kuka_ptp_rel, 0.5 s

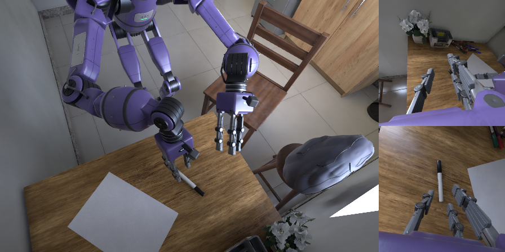R joints 99 50 -37 81 -122 97 33, 777 -141 84, 30 2 -95, 13 -99 2, 42. L joints 89 40 -21 97 -140 75 53, 810 20 179, 72 -38 -59, -9 -89 45, 42. Torso joints 257. Camera 968 -247 776, -41 26 -88, 45 89 6

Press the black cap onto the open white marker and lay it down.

R: PTP_REL {A1 -6.81, A2 4.82, A3 1.50, A4 15.13, A5 -9.92, A6 -9.58, A7 7.52}
